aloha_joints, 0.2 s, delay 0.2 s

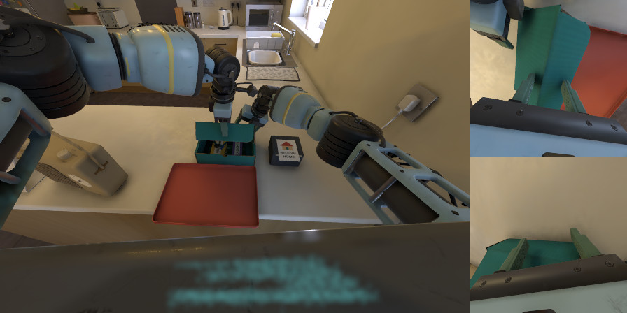R joints 88 7 -84 33 -82 62 24, 671 -76 57, 22 40 -89, -2 -91 -41, 80. L joints 119 3 -117 69 -68 71 -37, 542 4 177, 14 -1 -99, -98 12 -14, 50. Torso joints 512. Base. Head -3 49. Camera 97 -4 524, 66 -4 -75, -6 -100 0
[2.075, 0.057, -2.035, 1.206, -1.195, 1.233, -0.652, 0.46, 1.529, 0.126, -1.465, 0.573, -1.438, 1.077, 0.422, 0.72, 0.512, 0.000, 0.000, 0.000, -0.056, 0.854]

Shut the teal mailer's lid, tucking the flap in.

[2.092, 0.082, -2.076, 1.324, -1.285, 1.121, -0.545, 0.46, 1.525, 0.193, -1.484, 0.721, -1.460, 1.059, 0.503, 0.72, 0.512, 0.000, 0.000, 0.000, -0.056, 0.853]
